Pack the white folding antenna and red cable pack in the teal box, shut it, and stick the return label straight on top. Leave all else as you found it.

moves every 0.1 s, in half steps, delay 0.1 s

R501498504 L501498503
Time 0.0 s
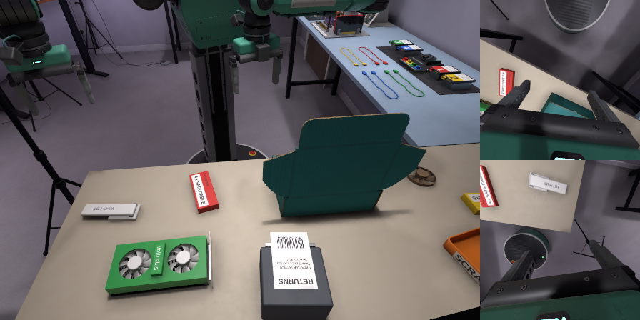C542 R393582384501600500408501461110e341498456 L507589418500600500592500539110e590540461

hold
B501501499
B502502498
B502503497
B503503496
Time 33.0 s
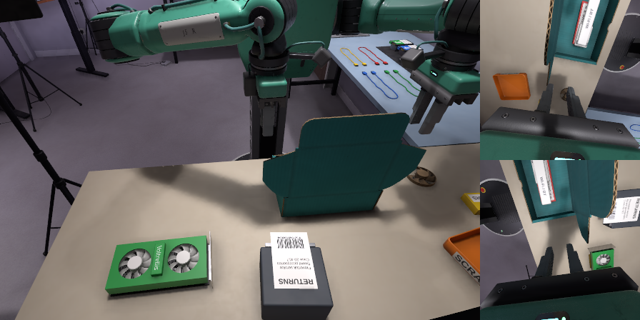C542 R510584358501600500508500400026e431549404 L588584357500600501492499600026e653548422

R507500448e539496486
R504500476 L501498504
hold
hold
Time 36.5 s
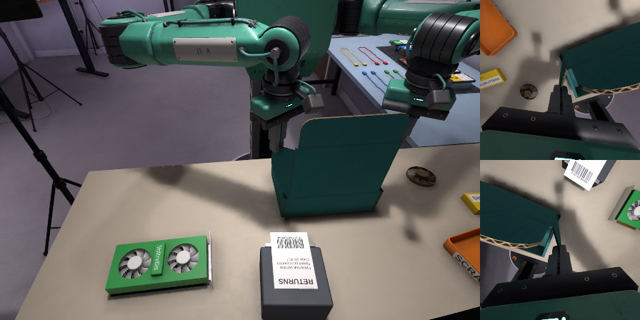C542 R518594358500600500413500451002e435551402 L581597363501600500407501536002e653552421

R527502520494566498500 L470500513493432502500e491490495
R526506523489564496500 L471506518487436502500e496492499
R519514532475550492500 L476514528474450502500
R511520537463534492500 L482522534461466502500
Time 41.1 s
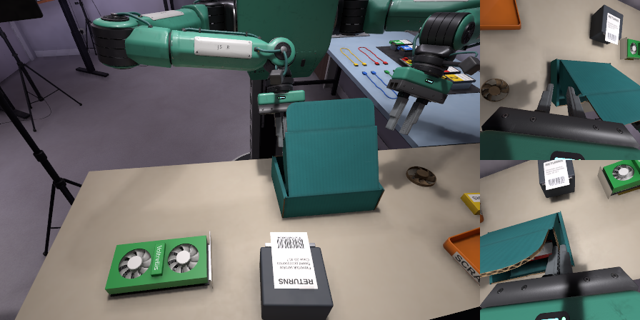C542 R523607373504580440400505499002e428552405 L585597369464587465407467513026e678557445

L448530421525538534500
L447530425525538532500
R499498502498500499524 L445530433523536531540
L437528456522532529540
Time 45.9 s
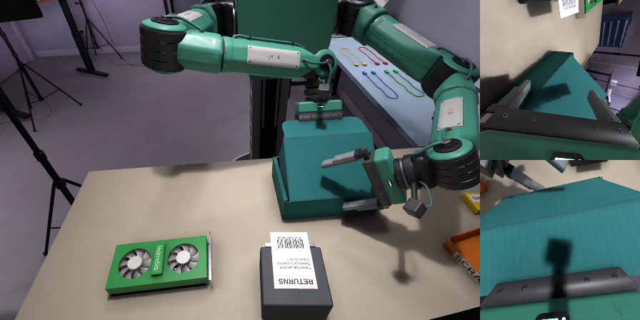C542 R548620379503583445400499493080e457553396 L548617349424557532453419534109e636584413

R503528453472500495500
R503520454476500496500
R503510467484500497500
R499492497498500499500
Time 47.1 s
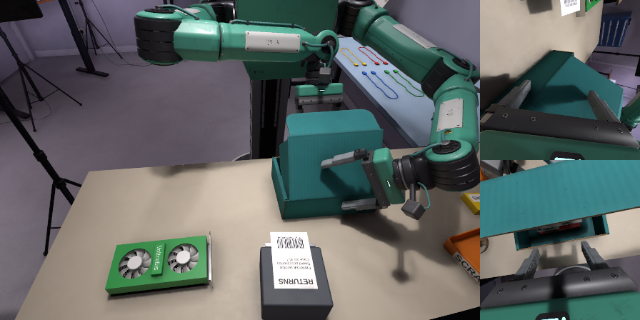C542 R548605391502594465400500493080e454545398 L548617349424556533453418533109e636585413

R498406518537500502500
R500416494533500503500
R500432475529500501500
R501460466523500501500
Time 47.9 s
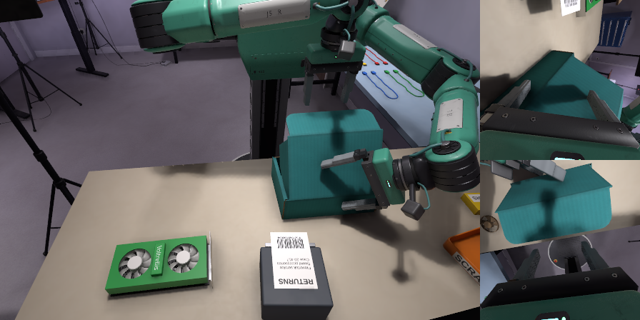C542 R548584386500600500400500493080e456541398 L548617349424556533453418533109e636585413

R497498501498500499500
R497498501
hold
hold
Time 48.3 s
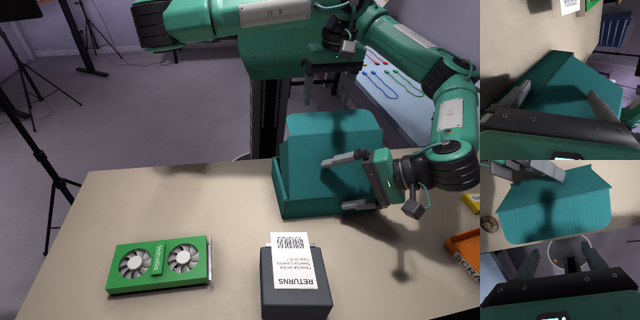C542 R548584386500600500400500493080e456541398 L548617349424556533453418533109e636585413

R499498504
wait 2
R501500479 L497498501
R503504459500498500500 L497498501500498500500
R504516463 L497500501
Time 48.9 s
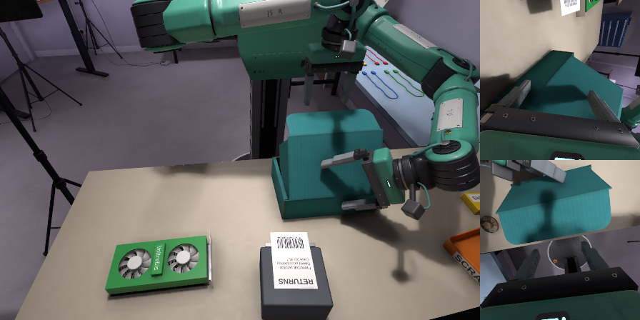C542 R548584383500600500400500493080e457542398 L548617349424556532453418533109e636585413

R502530482500498500500 L497500501
R499540508 L497500503496502499500
R495546526e492518497 L497500508491504497500
R497550528e492520497 L497500509487506494500
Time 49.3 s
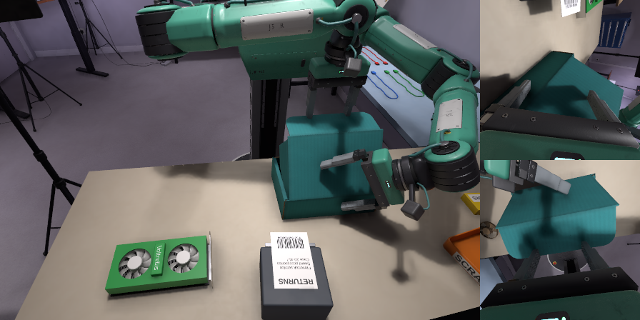C542 R549590380500600501400500492080e457545397 L548618349424557532453418533109e636585413

R497550522 L499500510487508494500
R498548512 L499502508487508494500
R498546506 L499504508489506494500
R499542502 L497504508489506496500
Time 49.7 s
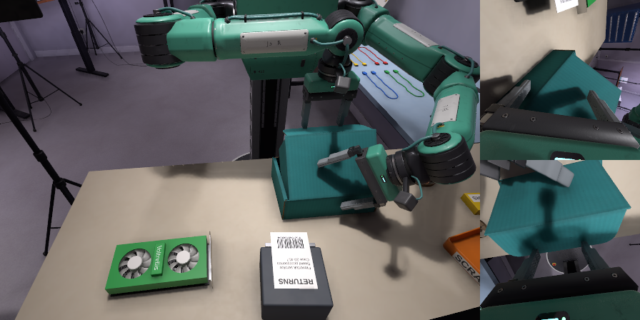C542 R548601385500600500400500492079e455551396 L548618351429564530451425544109e637583413

R499538497 L497504508491504497500
R500536494 L498506506493502496500
R501534492 L498510506495502496500
R500528494 L498514506495502496500
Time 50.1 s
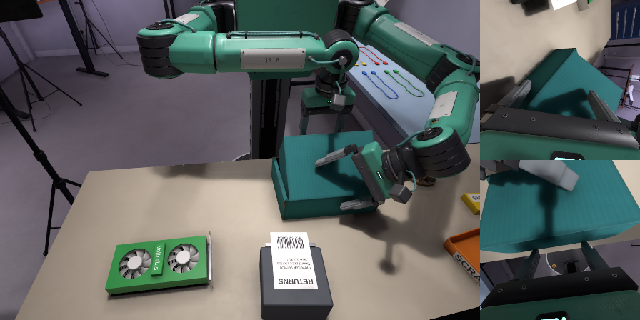C542 R548610384500600500400500492080e456556396 L547620352432568527450429551109e638582414

R500524500 L498518506495502496500
R499520504 L496520505494502494500
R498520506 L496520505494502494500
R499516504 L496520505495502496500
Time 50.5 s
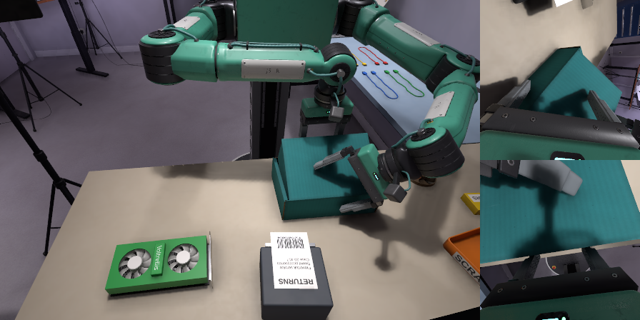C542 R548615384500600500400500492080e456558395 L547622352434570526449433554110e639583414

R499510504 L497524503495500496500
R499504508 L497526503
R497498516 L499524504499500497500
R492486531e489486502 L499520502491500497500
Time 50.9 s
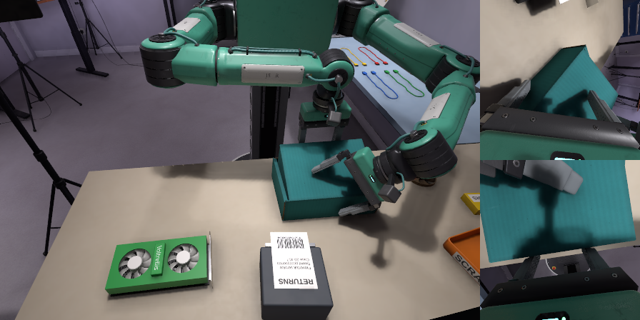C542 R548618385500600500400500492080e455560395 L547626352435572523449435557110e639584414

R484470541 L498514499478500497500
R463452534498498499500 L499508497470500496500
R442442514497492503466 L499508497468500495500e525492513
R439456480490478509500 L499508497468500495500
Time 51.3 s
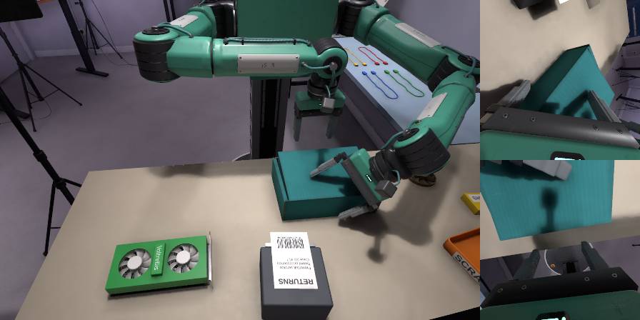C542 R544612391500600499400500491080e451556397 L547628351436575514448444564110e642584416

R453480446484462516500 L499508497470500496500
R465498423478452520500 L501506496476500496500
R471506412475446523500 L501506498484500497500
R474510407473444525500e508484501 L503510499491500497500
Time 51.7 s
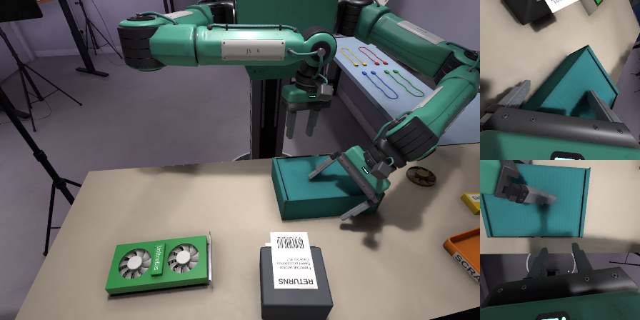C542 R534607382492599487406488468046e445551398 L547629351437578498447459574110e647582418

R476510408473444525500e504486501 L502508501
R476506408473444523500e501486503 L502486501
R476506408473444523500 L500460500497498495460
R478506408473444523500 L501438498501490490460
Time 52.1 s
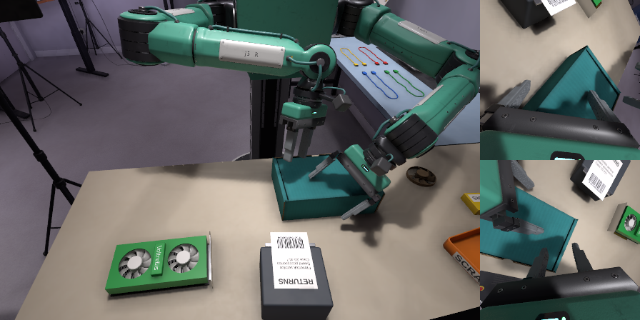C542 R528609359485591461435461435046e445547399 L547627350437578495446462575109e648580419

R479504411473444523500 L503436499508478484460
R480504415473446523500 L503450497512466477460
R483506418474450521500e484502505 L504466495518456470470
R488506430479456518500e488498504 L504470493523446463500
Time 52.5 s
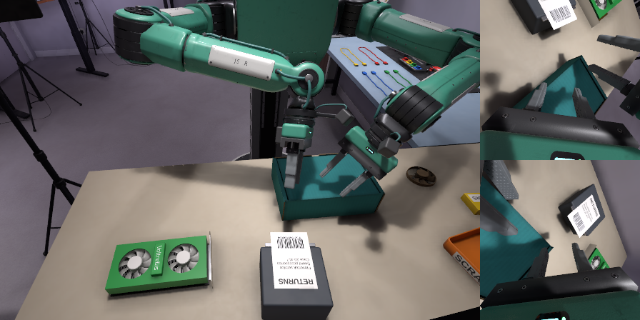C542 R523610339490579440472440425046e441547400 L548615349450586490428466561030e645566415

R489502446483464513500 L506468494524440460500
R491500463487474508500 L508468496524440462500
R495502477492484506500 L507470498520446465500
R498500489496492505500 L507474498518454470500
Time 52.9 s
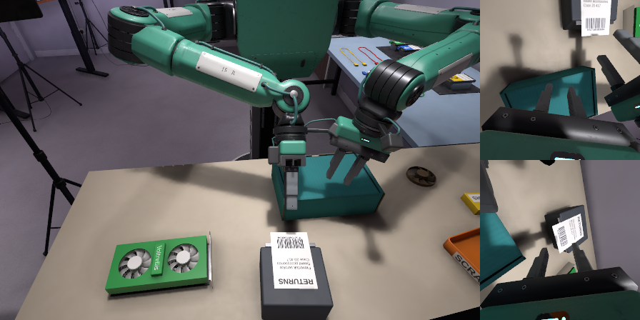C542 R521611328498572430496430429046e439548401 L549609348481598492403483519029e631552410

L506480500515464475500
L504486501510474482500
L503488503506484489500
L501492503504492495500
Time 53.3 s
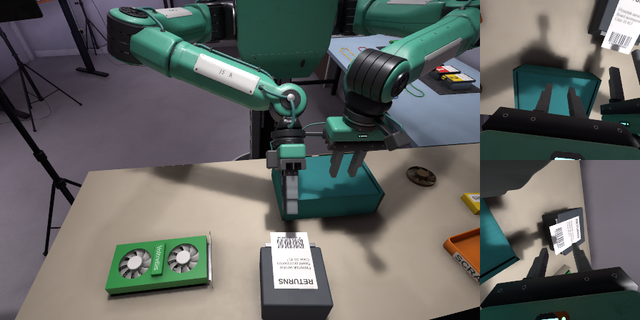C542 R521611327498571429499429429046e439548401 L550606347498600498400497495029e623547408

hold
L501500503
hold
R501498503
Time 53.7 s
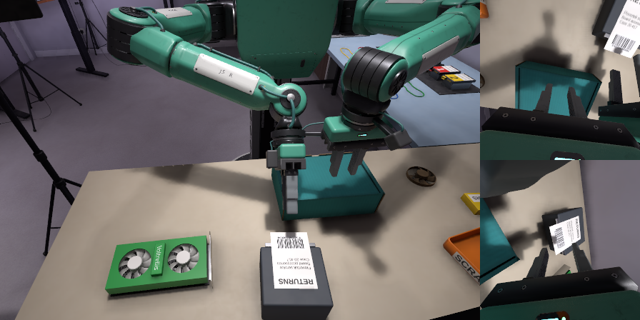C542 R521611327498571429499429429046e439548401 L550605347500600500400500491029e622547408

hold
R501498503
R504498501
hold
hold
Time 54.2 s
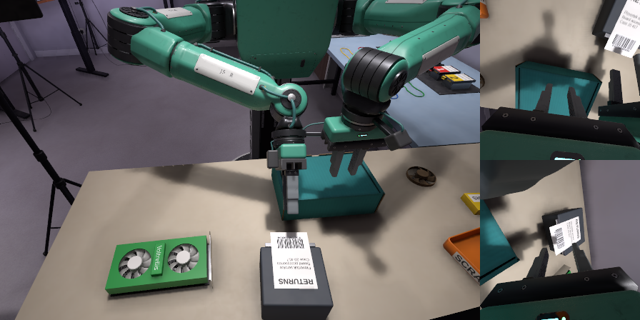C542 R521611327498571429499429429046e439548401 L550605347500600500400500492029e622547408

hold
R497514491 L520498503
R495528477 L539498503
R497534472 L554498501e534494512
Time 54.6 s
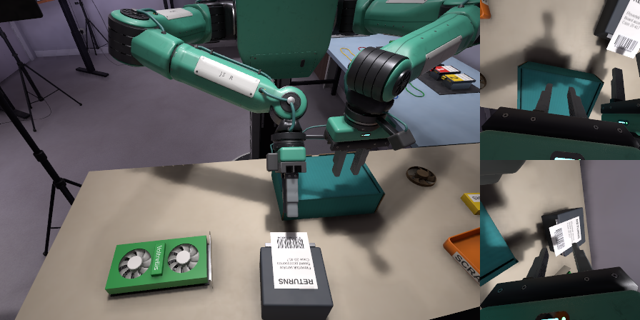C542 R521614324498571430499430429046e440550400 L554605347500600500400500491029e625547409

R501530473498502499500 L556498502e536498512
R499524477 L549498504e530500510
R498520480500500500500 L537498504e521504507
R498510489 L520496503
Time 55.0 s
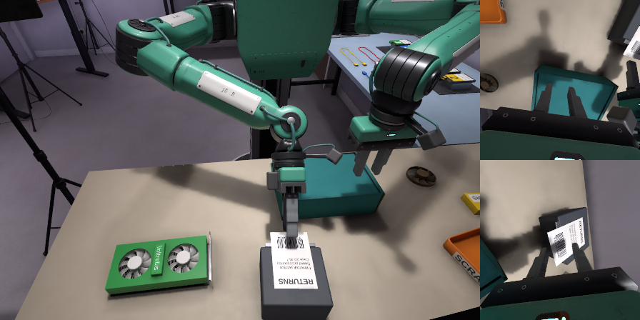C542 R521620319498571429498429429046e442553399 L564605347500600500400500492029e632546411

hold
L499498502
R501498504500500500460
R501498504500500500460
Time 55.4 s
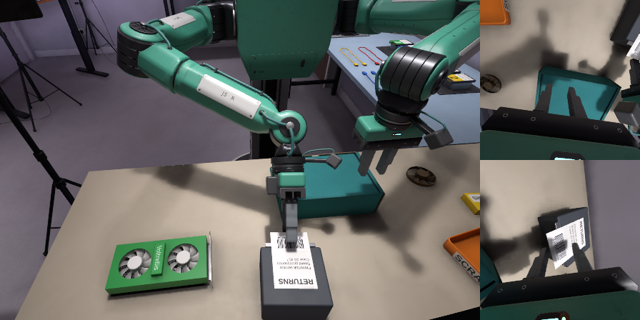C542 R520621318498571429498429429036e442554399 L565605347500600500400500492029e633546412

R501498503500500500464
hold
hold
R499512497
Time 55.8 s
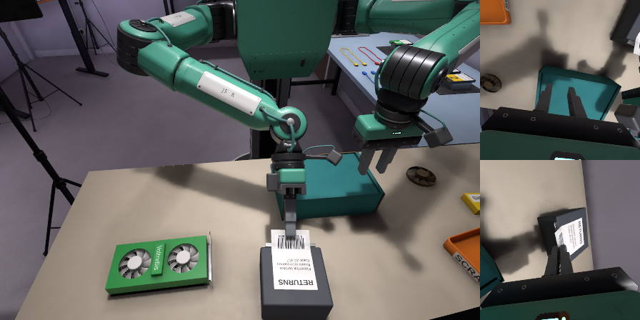C542 R521619319498570429498429430003e442554399 L565605348500600500400500492029e633546412

R499508497
R499492491
R498470482
R498454480503500499500
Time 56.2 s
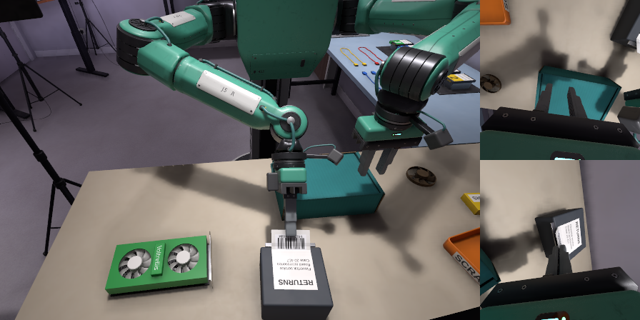C542 R521618317498570429498429430000e442553399 L565605347500600500400500492029e633546412

R499432478e505466504
R500422494
R502414511
R512434546500498500500
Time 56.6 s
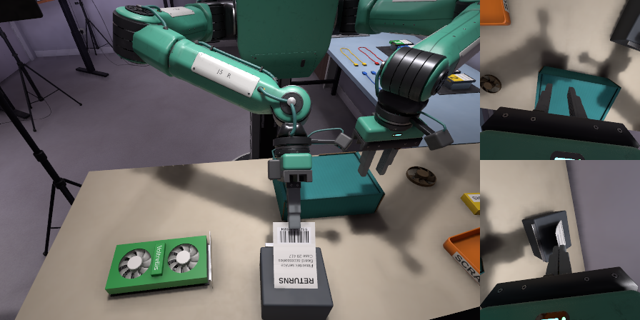C542 R520604315499571429498429429000e442547400 L565605347500600500400500492029e633546412

R521460581500496500500
R527484600500494500500e486480510
R530496605500494500500e493480508
R531502610500494500500e496486505
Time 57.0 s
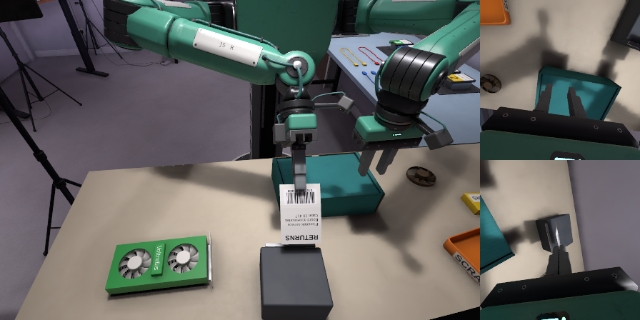C542 R525596332501571429500429429000e439540403 L565605347500600500400500492029e633546412

R533502608500494500500e504490501
R538504606500494500500e516492497
R546508600502494501500e530494491
R564512581502494501500e556498483
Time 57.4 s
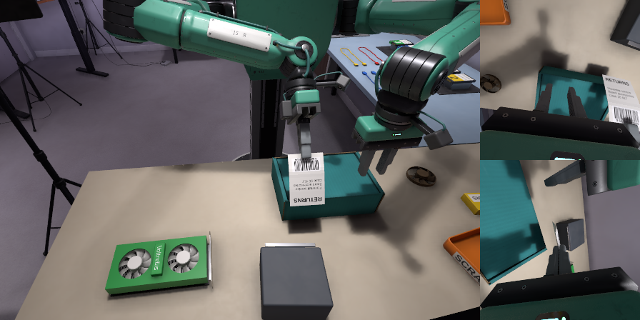C542 R533597354504570429504429430000e440537404 L565605347500600500400500492029e633546412

R578514558
R571514532
R552510515
R527504507
